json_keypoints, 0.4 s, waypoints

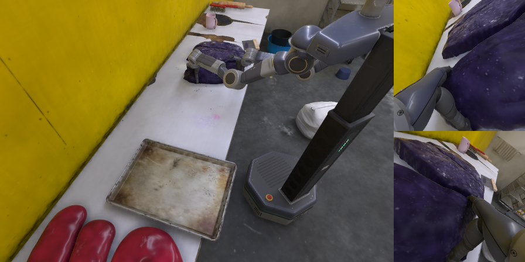R 572 123 10, 10 11 -99, 86 -51 3, 96, tips 15 -34 108, 21 128 108, 4 126 114, -13 121 113, -28 114 95. L 673 382 10, 2 -1 -100, -95 30 -2, 96, tips 14 37 107, 21 -123 114, 4 -116 121, -12 -112 119, -28 -108 100. Camera -431 915 872, 59 -29 -76, -44 -90 -1
{"right": {"points": [560.0, 109.6, 129.1, 522.2, 152.3, 8.6, 621.7, 92.9, 12.2], "thumb": [15.2, -34.4, 107.9], "index": [21.2, 127.9, 108.2], "middle": [3.9, 125.5, 113.7], "ring": [-13.0, 121.2, 112.5], "little": [-28.1, 113.9, 95.2]}, "left": {"points": [671.1, 382.9, 130.4, 618.0, 399.7, 9.3, 728.6, 364.9, 11.6], "thumb": [14.4, 36.6, 106.8], "index": [20.6, -122.5, 114.4], "middle": [3.6, -115.7, 121.3], "ring": [-12.5, -112.3, 118.5], "little": [-28.3, -107.7, 100.1]}}

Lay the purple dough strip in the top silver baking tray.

{"right": {"points": [559.9, 110.6, 127.3, 520.6, 154.0, 7.6, 620.1, 94.5, 9.5], "thumb": [15.7, -2.2, 123.9], "index": [20.5, 111.5, 116.9], "middle": [3.9, 111.9, 119.0], "ring": [-12.3, 118.5, 114.8], "little": [-28.0, 116.1, 93.1]}, "left": {"points": [669.0, 384.1, 129.2, 615.1, 400.9, 8.4, 725.7, 366.1, 9.9], "thumb": [15.4, 28.6, 111.8], "index": [20.6, -113.3, 119.4], "middle": [4.4, -108.8, 123.4], "ring": [-12.6, -109.7, 120.0], "little": [-28.2, -107.2, 100.2]}}
